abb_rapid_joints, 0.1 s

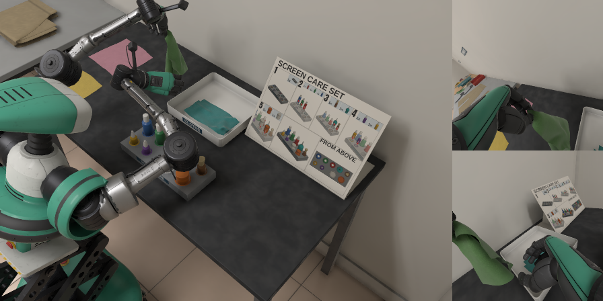R joints 126 25 -81 105 43 -105 149, 654 -25 159, 69 33 -64, 44 -90 1, 26, tips 15 27 125, 21 67 125, 4 68 125, -13 68 122, -28 70 109. L joints 149 -11 -94 25 69 -102 75, 710 43 291, 21 4 -98, -65 -74 -17, 0, tips 15 -44 123, 21 -56 125, 4 -52 124, -13 -50 122, -28 -52 109. Torso joints 60. Base. Camera -159 -912 1124, 52 41 -75, 62 -78 1
T_ROB_R: MoveAbsJ [126.1,24.7,-81.4,105.2,43.2,-104.6,149.4], vmax, fine, tool0;
T_ROB_R: g_MoveTo 26.1;
T_ROB_R: Set_thumb [15.3,26.5,124.6];
T_ROB_R: Set_index [21.2,67.3,124.9];
T_ROB_R: Set_middle [3.7,67.8,124.9];
T_ROB_R: Set_ring [-12.8,68.4,121.7];
T_ROB_R: Set_little [-27.8,70.1,109.4];
T_ROB_L: MoveAbsJ [149.4,-10.9,-94.5,25.2,68.7,-101.7,75.5], vmax, fine, tool0;
T_ROB_L: g_MoveTo 0.0;
T_ROB_L: Set_thumb [14.9,-44.1,122.5];
T_ROB_L: Set_index [20.6,-56.2,125.5];
T_ROB_L: Set_middle [4.0,-52.2,123.6];
T_ROB_L: Set_ring [-12.8,-50.1,121.8];
T_ROB_L: Set_little [-27.6,-51.7,109.4];
Set_torso [60.3];
Set_base [0.0,0.0,0.0];

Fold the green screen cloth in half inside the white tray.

T_ROB_R: g_MoveTo 26.4;
T_ROB_R: Set_thumb [15.1,26.2,123.8];
T_ROB_R: Set_index [21.2,67.2,124.9];
T_ROB_R: Set_middle [3.7,68.2,124.9];
T_ROB_R: Set_little [-27.6,70.8,109.4];
T_ROB_L: Set_thumb [16.6,-52.9,119.1];
T_ROB_L: Set_index [20.1,-48.3,122.8];
T_ROB_L: Set_middle [4.1,-51.7,123.2];
T_ROB_L: Set_little [-27.5,-51.7,109.4];
Set_base [0.0,-0.1,0.0];
